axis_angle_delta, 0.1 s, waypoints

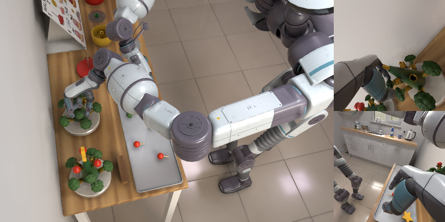R 546 -156 143, -36 -2 -93, -4 100 0, 28, tips 21 24 153, 22 92 155, 9 54 92. L 857 -55 143, 10 41 -91, -99 2 -10, 18, tips 21 -32 153, 23 -85 155, 9 -56 79. Base. Camera 788 673 1279, -20 -49 -85, -96 26 8

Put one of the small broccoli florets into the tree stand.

right position: 0.0 0.0 0.0; rotation: 0.02 -0.47 -0.88 0.7; gripper: 2.8; thumb: 0.0 0.0 0.0; index: 0.0 0.0 0.0; middle: 0.0 0.0 0.0
left position: -0.1 -0.1 0.6; rotation: 0.09 0.70 -0.70 0.6; gripper: 2.7; thumb: 0.0 0.7 0.0; index: -0.1 -0.7 0.0; middle: 0.0 0.2 0.6
base: 0.0 0.0 0.0
